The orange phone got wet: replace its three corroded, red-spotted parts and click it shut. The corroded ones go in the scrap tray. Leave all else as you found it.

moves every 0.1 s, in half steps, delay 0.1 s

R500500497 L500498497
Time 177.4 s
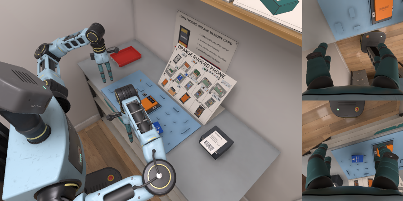C551 R474686357500600500463500593111t519434631i519566631m481566631r481434631e503640286 L437668430500600500537500407111t519566631i519434631m481434631r481566631e368646435

B501503501
B503512503
B506524506
B509536508
R495500509 L495504509 B511545510
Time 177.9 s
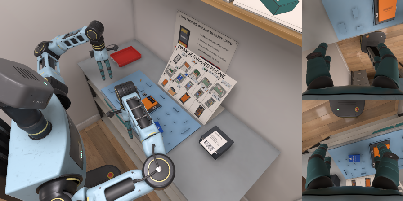C551 R473686366500600500462500593111t519434631i519566631m481566631r481434631e502640298 L434667439500600500538500408111t519566631i519434631m481434631r481566631e365646444

B513551512
B514554513
R498498496 B514555513
B512552513
B511547512
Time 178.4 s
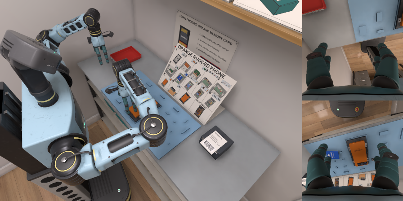C551 R466686400500600499458500591111t519434631i519566631m481566631r481434631e498640331 L423668470500600499542500409111t519566631i519434631m481434631r481566631e355646471

B510539509
B507529506
B504517504
hold
hold
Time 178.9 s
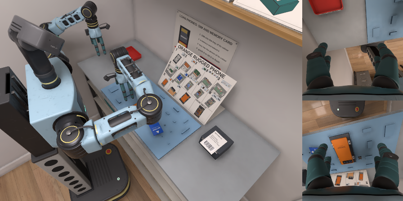C551 R462686415500600499456501590111t519434631i519566631m481566631r481434631e496640346 L418668484500600499544499410111t519566631i519434631m481434631r481566631e350646483

hold
hold
hold
hold
hold
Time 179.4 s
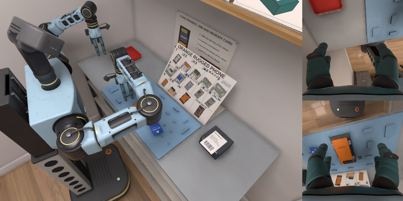C551 R462686414500600500456500590111t519434631i519566631m481566631r481434631e496640346 L418668484500600500544500410111t519566631i519434631m481434631r481566631e350646483

hold
hold
hold
hold
hold
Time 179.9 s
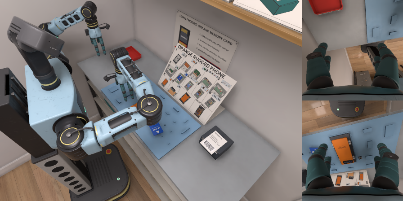C551 R462686414500600500456500590111t519434631i519566631m481566631r481434631e496640346 L418668484500600500544500410111t519566631i519434631m481434631r481566631e350646483

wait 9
R502502504504500498500
R505508515510502498500
R511514533520504496500e500500500
R519520554531506495500e502498494
R526524573543506493500e504502493
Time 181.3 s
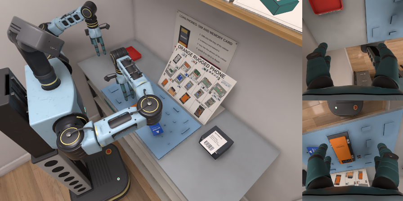C551 R463687417501600504457497590111t519434631i519566631m481566631r481434631e496640346 L418668484500600500544500410111t519566631i519434631m481434631r481566631e350646483

R533524593555504489500e504502493
R539520607564500487500e504502493
R541512616574494485500e506502487
R537502621581484484500e506502487
R527490617587472480500e509502481
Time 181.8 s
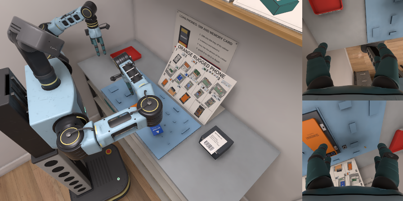C551 R470692438509590542456466583111t519434631i519566631m481566631r481434631e497641345 L418668484500600500544500410111t519566631i519434631m481434631r481566631e350646483

R510478607589458480500e509504481
R484468590589440477500e509504481
R453450568589418469500e509508481
R419424543591396455500e509510481
R387404513592378432500e507508483
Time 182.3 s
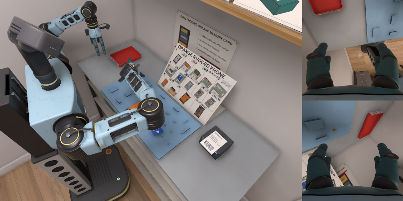C551 R470685459497552586428440534111t519434631i519566631m481566631r481434631e498641342 L418668484500600500544500410111t519566631i519434631m481434631r481566631e350646483

R368402480591368412500e505506488
R363428443584364396500e505508488
R377472410574364386500e502504494
R407524388560368380500e502504494
R447570376546374375500e502504494
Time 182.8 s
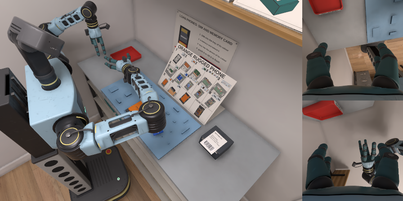C551 R447670456446522581416492446111t519434631i519566631m481566631r481434631e499641340 L418668484500600500544500410111t519566631i519434631m481434631r481566631e350646483

R496602374530382375500e501506498
R545620380516392376500e501504498
R591622388504404378500e500498500
R624610401493418384500e500498500
R645590414485432390500e500500500
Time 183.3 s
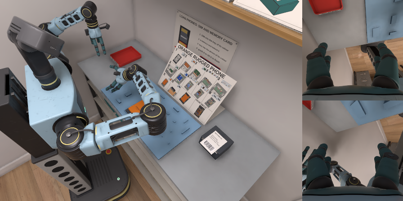C551 R447690430436569534505548412111t519434631i519566631m481566631r481434631e500642337 L418668484500600500544500410111t519566631i519434631m481434631r481566631e350646483

R653566427479446399500e499500504
R651542438479458409500e499498504
R637524447478468422500e498494506
R618508457479476436500e498492506
R591500466483484450500e498494506
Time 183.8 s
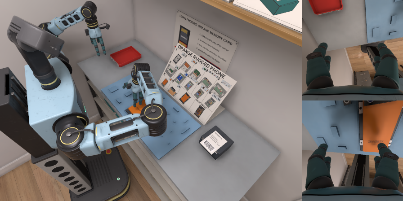C551 R476703416481598508555517418111t519434631i519566631m481566631r481434631e500642337 L418668484500600500544500410111t519566631i519434631m481434631r481566631e350646483

R564496476486490464500e499498502
hold
R516496490
hold
hold
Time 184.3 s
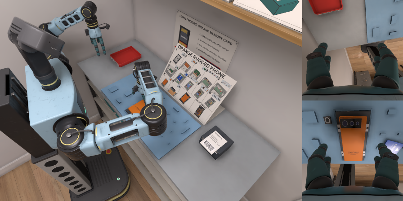C551 R486702413499600500561501421111t519434631i519566631m481566631r481434631e500641337 L418668484500600500544500410111t519566631i519434631m481434631r481566631e350647483

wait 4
R498498496
hold
hold
hold
R500518497t500505500i500495500m500495500r500505500
R500538497501500498500
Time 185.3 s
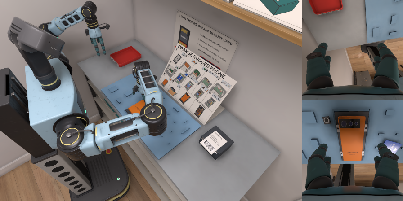C551 R487703412500600500562500421111t519435631i519565631m481565631r481435631e500641337 L418668484500600500544500410111t519566631i519434631m481434631r481566631e350647483

R500554497t500505500m500495500r500505500
R498556499t500505500i500496500m500496500r500504500
R498548499t500505500i500496500m500496500r500505500
R497538497i500496500m500496500
Rt500508501i500487502m500486502r500513502
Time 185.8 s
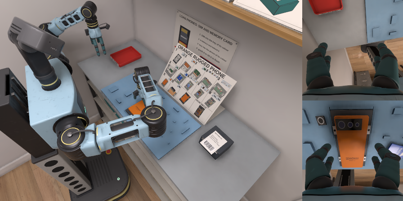C551 R487712412500600500562500421099t519443631i519558631m481558631r481442631e500645338 L418668484500600500544500410111t519566631i519434631m481434631r481566631e350647483

Rt500501500i500498500m500498500r500501500
R500504497t500509501i500487502m500488502r500513502
Rt500497500i500504499m500505499r500496499
Rt500497500
Rt500494499m500507498
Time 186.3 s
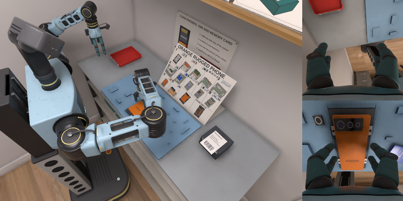C551 R487714412500600500562500421089t519446632i519552632m481553632r481448632e500647338 L418668484500600500544500410111t519566631i519434631m481434631r481566631e350647483

hold
hold
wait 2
R497512497
R497524497
R495530496
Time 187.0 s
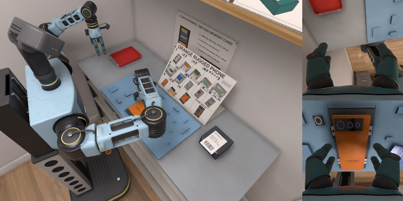C551 R487714412500600500562500421096t519444631i519556632m481556631r481445631e500647338 L418668484500600500544500410111t519566631i519434631m481434631r481566631e350647483

R497526497
R497516497
hold
hold
hold
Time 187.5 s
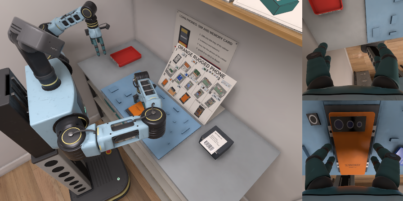C551 R486719412500600500562500421096t519444631i519556632m481556631r481445631e499649338 L418668484500600500544500410111t519566631i519434631m481434631r481566631e350647483

hold
Rt500511500i500489500m500488500r500511500
Rt500512500
Rt500511498i500489499m500488497r500511498
Rt500510489i500490490m500489489r500510490
Rt500509496i500490498m500491500r500510498
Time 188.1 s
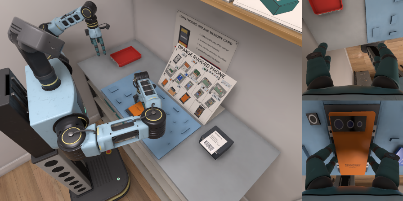C551 R486719412500600500562500421074t519455629i519545630m481545628r481454629e499649338 L418668484500600500544500410111t519566631i519434631m481434631r481566631e350647483

Rt500520501i500471498m500470499r500530498
R500498497t500531501i500452492m500451492r500547493
Rt500533498i500449488m500448487r500550489
Rt500535493i500448484m500447483r500552484
Rt500536493i500447483m500446482r500553483
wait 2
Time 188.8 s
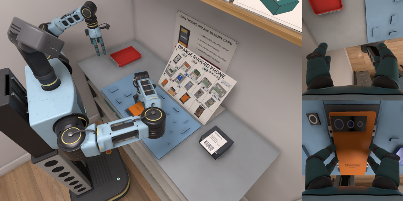C551 R486719412500600500562500421071t519457630i519544631m481544630r481457631e499649338 L418668484500600500544500410111t519566631i519434631m481434631r481566631e350647483

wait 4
R500500497
R500498497
R500496497
R500494497
R500492497
R500490497
R500490497
R498490499
R498490499
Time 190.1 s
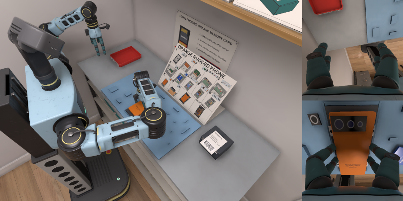C551 R486717412500600500562500421071t519457630i519544631m481544630r481457631e499648338 L418668484500600500544500410111t519566631i519434631m481434631r481566631e350647483

R498488499
R498486499
R500482497
R500480497
R498480496
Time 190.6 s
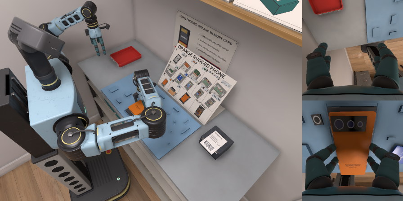C551 R486715412500600500562500421071t519457630i519544631m481544630r481457631e500647338 L418668484500600500544500410111t519566631i519434631m481434631r481566631e350647483

R497482497
hold
hold
R500496497
hold
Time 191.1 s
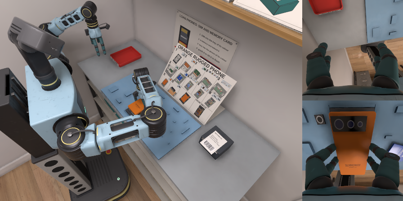C551 R486712412500600500562500421071t519457630i519544631m481544630r481457631e500646338 L418668484500600500544500410111t519566631i519434631m481434631r481566631e350647483

R500498497
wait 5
R516500476
R532500451
R555500423
R569500401
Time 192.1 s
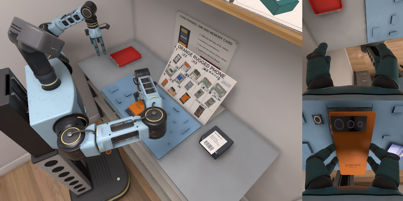C551 R489712409500600500562500421071t519457630i519544631m481544630r481457631e501646332 L418668484500600500544500410111t519566631i519434631m481434631r481566631e350647483

R579502386
R582502380
R584502377
R584502377
R584502377e485494393
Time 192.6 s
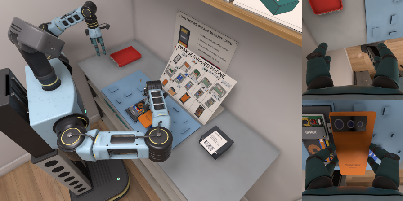C551 R504713387500600501562501421071t519457630i519544631m481544630r481457631e502646308 L418668484500600500544500410111t519566631i519434631m481434631r481566631e350647483

R586504376
R584502377
R584504377
R586502378
R586502378497500500500
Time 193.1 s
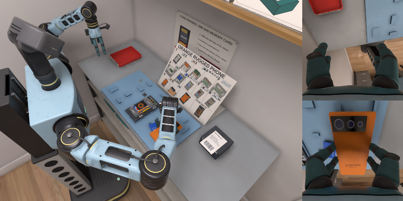C551 R519713366500600501562501421070t519457630i519544631m481544630r481457631e499645292 L418668484500600500544500410111t519566631i519434631m481434631r481566631e350646483

R582502383
R577504389
R566508404
R553516422
R536534447e494504489
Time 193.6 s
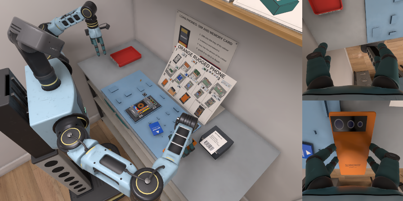C551 R536715342499600500562501421070t519457630i519544631m481544630r481457631e492646280 L418667483500600500544500410111t519566631i519434631m481434631r481566631e350646483

R522550466
R510556482
R504552493
R500538497
R498526499
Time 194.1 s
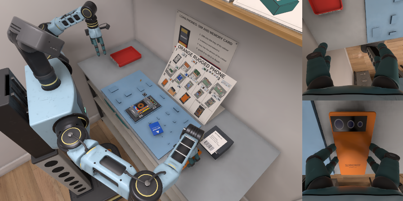C551 R540724336499600499562500421070t519457630i519544631m481544630r481457631e493648280 L418668484500600500544500410111t519566631i519434631m481434631r481566631e350646483

hold
R498508499
hold
R498502499
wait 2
Rt500519499i500471496m500471496r500529496
Rt500501500i500501500m500501500r500501500
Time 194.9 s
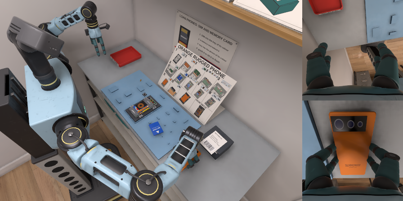C551 R540726336500600500562500421071t519457630i519544631m481544630r481457631e493649280 L418668484500600500544500410111t519566631i519434631m481434631r481566631e350646483

Rt500498501i500502500m500502500r500498500
Rt500496501i500504500m500504500r500496500
Rt500489501i500509501m500509501r500489501
Rt500488500i500510500m500510501r500488500
Rt500488500i500507500m500507501r500488500
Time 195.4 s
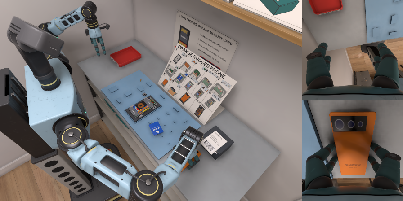C551 R540726336500600500562500421090t519447631i519553631m481553631r481448631e493649280 L418667483500600500544500410111t519566631i519434631m481434631r481566631e350646483

Rt500495500m500502500r500491499
Rt500499500
Rt500504501i500495501m500495501r500505501
Rt500513502i500482502m500482502r500520503
Rt500521502i500468500m500469501r500534501
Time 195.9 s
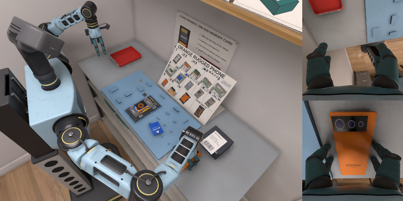C551 R540726336500600500562500421095t519443631i519554631m481554631r481442631e493649280 L418667484500600500544500410111t519566631i519434631m481434631r481566631e350646483

Rt500522501i500467499m500468499r500535499
Rt500513499i500480498m500480498r500523498
Rt500505499i500492499m500492499r500511499
Rt500496499i500504499m500504499r500498499
Rt500494499i500507499m500507499r500495499
R500502497
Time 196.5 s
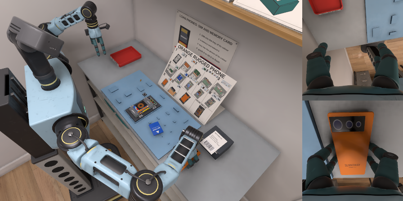C551 R540726336500600499562500421076t519452632i519544632m481545632r481453632e493649280 L418668484500600500544500410111t519566631i519434631m481434631r481566631e350646483

hold
R498500499t500497500i500507500m500506500r500494500
R498496499
R498492499
R498486499
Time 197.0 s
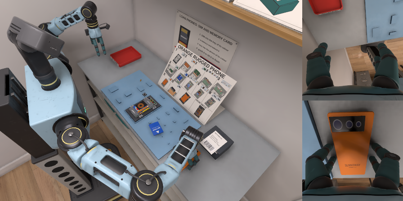C551 R540726336500600499562500421091t519446631i519553632m481553632r481447632e493649280 L418668484500600500544500410111t519566631i519434631m481434631r481566631e350646483

R498478499t500499500i500502499m500502499r500498499
R498478499
R498484499
hold
hold
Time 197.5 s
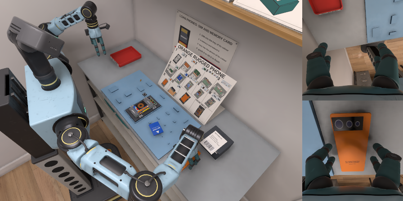C551 R540723336500600500562500421093t519445631i519555631m481555631r481445631e492648280 L418667483500600500544500410111t519566631i519434631m481434631r481566631e350646483

hold
hold
hold
hold
R497500500
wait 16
L499502502
L499506504500502497500
L499512510500506494500
L500520516499508492500
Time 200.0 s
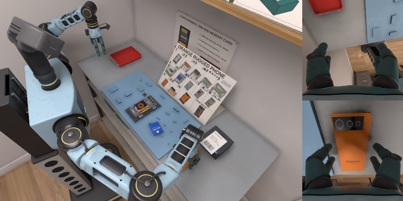C551 R540723336500600500562500421094t519445631i519555631m481555631r481445631e492648280 L418668484501600500544499410111t519566631i519434631m481434631r481566631e349647483

L501528520499510492500e487524491
Re502498501 L503536524499514489500e488532489
L505544528501518487500e486538488
R500498500 L508554531502522483500e485544484
L513566530502526480500e480552480
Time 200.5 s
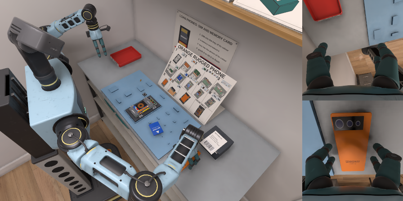C551 R540723336500600500562500421094t519445631i519555631m481555631r481445631e492648280 L419673488506600499537496407111t519566631i519434631m481434631r481566631e347651481

L520576528501532477500e484564478
L530584524503538473500e491572476
L542592516504544471500e500582476
L558600503508552467500e511594472
L579604487510560464500e524600473
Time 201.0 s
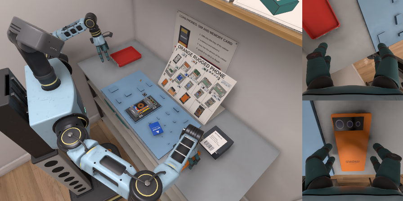C551 R540723336500600500562500421094t519445631i519555631m481555631r481445631e492648280 L424688494520598496515493401111t519566631i519434631m481434631r481566631e344663477

L601604467514568459500e539606471
L627596444520578456500e555608471
L653584417525586450500e575608470
L679566388533596444500e594606469
L698540354541602438500e611600467
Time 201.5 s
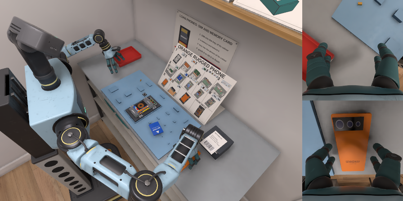C551 R540723336500600499562500421094t519445631i519555631m481555631r481445631e492648280 L444708487541591490469504405111t519566631i519434631m481434631r481566631e352682472

L714508321551610430500e628588466
L734462307573608415500e645570468
L758396319604596391500e657550470
L761318325630580361500e663528473
L729254313650572339500e656504477
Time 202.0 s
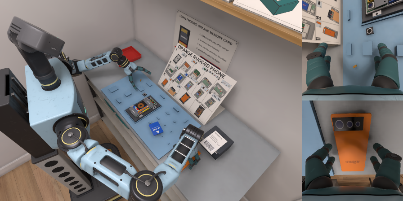C551 R540723336500600499562500421094t519445631i519555631m481555631r481445631e492648280 L493706453575564484435567465111t519566631i519434631m481434631r481566631e384699466

L658240311664566332500e624484492
L577278325670560341500e579470511
L504342338670554349500e540462527
L452412343668554358500
L413474335664560365500
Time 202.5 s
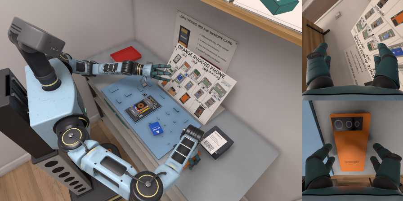C551 R540723336500600500562500421094t519445631i519555631m481555631r481445631e492648280 L520665423597492476521577560111t519566631i519434631m481434631r481566631e400695466

L389520330664566365500
L380542322668572355500
L382560329670578341500
L393588355668586336500
L410622402663594342500
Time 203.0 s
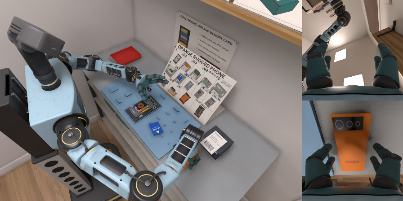C551 R540723336500600500562500421094t519445631i519555631m481555631r481445631e492648280 L497665385543481412559432544111t519566631i519434631m481434631r481566631e410685471

L435646462658598357500
L462652522651600377500
L489640573644598397500
L510614610635590419500e571408483
L524582633625582437500e561414479
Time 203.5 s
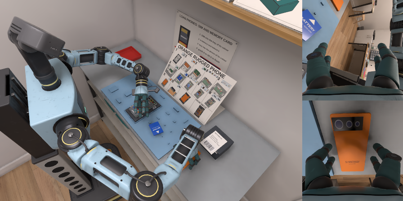C551 R540723336500600500562500421094t519445631i519555631m481555631r481445631e492648280 L486694381498559419472422444111t519566631i519434631m481434631r481566631e427668470

L533550641615570455500e548426479
L536524638601558467500e540434479
L532504624589546477500e535440478
L524494603574536485500e528452480
L515488580558526492500
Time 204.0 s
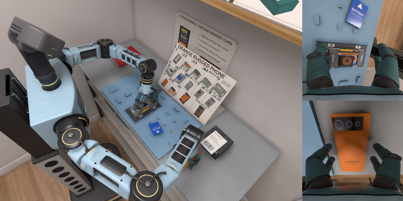C551 R540723336500600500562500421094t519445631i519555631m481555631r481445631e492648280 L492703405498596473430479432111t519566631i519434631m481434631r481566631e433657467

L509488553539518495500
L505492531524510497500
hold
L499498507
hold
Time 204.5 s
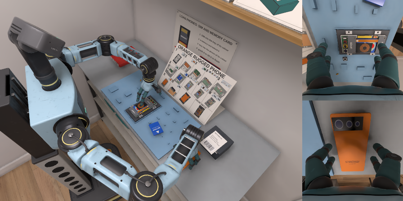C551 R540723336500600500562500421094t519445631i519555631m481555631r481445631e492648280 L495702417500600499421500438111t519566631i519434631m481434631r481566631e435652465

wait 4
L494498500
hold
hold
hold
L497518500t500498500i500502500m500502500r500498500
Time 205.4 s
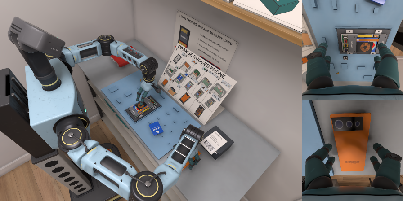C551 R540723336500600500562500421094t519445631i519555631m481555631r481445631e492648279 L495702417500600500421500439111t519566631i519434631m481434631r481566631e435652465

L497538500t500488500i500512500m500512500r500488500
L497560500t500488500r500488500
L496570502t500489500i500511500m500511500r500489500
L496570502t500489500i500511500m500511500r500489500
L496564502498500499500t500489497i500511499m500511499r500489499
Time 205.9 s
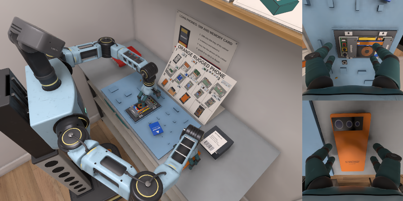C551 R540723336500600500562500421094t519445631i519555631m481555631r481445631e492648279 L495712417500600500421500439087t519551631i519448631m481448631r481552631e435656465

L496550502t500489493i500511495m500511495r500489495
L497536500t500486485i500511488m500511488r500489488
L497522500t500485483i500517482m500517482r500483482
Lt500487486i500514484m500514484
Lt500491491i500511488m500511488r500486488
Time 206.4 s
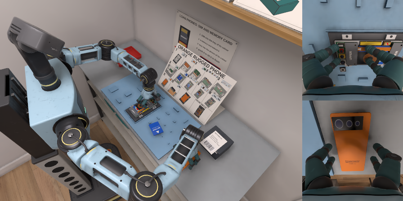C551 R540723336500600500562500421094t519445631i519555631m481555631r481445631e492648280 L495720417500600500421500438044t519529613i519469617m481468617r481532617e435659464

Lt500491496i500509493m500496502r500491493
Lt500497498i500508496m500493505r500492496
Lt500497499i500503498r500495498
Lt500497500i500502499r500498499
Lt500499499i500502499m500502499r500498498
